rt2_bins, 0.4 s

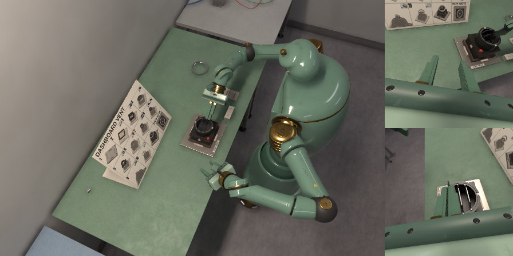R 413 199 173, 0 82 -57, 100 1 0, 1. L 320 439 188, 74 -35 -57, -42 -91 1, 40. Base. Camera 133 892 1406, 23 -43 -87, -91 -40 -4

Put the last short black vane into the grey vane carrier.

0 129 137 110 126 128 128 255 128 128 128 128 128 128 163 128 128 128
